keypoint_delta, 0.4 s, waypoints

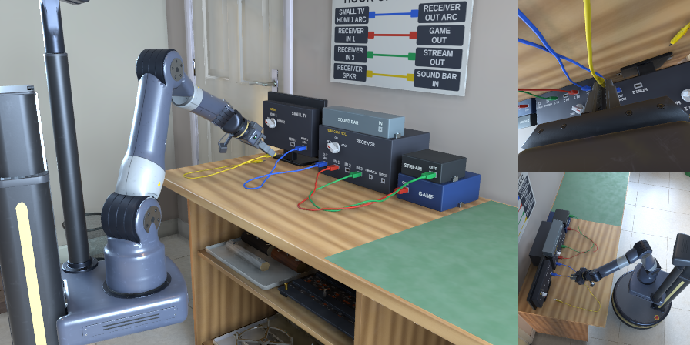R 30 396 1650, 68 64 36, -47 0 88, 11. Base. Camera 478, 0 27 96, 100 1 0

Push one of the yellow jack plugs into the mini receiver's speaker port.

R590493360492502516500502496 B500500500
